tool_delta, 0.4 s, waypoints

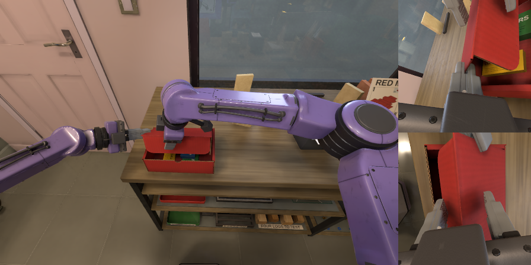R -97 405 369, -27 91 31, -5 -34 94, 55. L -184 421 406, 81 33 49, 1 82 -58, 3. Base. Head 0 46. Camera 1338, 0 72 70, 100 0 0

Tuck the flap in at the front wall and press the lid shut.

R494489518484500496499 L502515501509503510497 B500500500 E500500
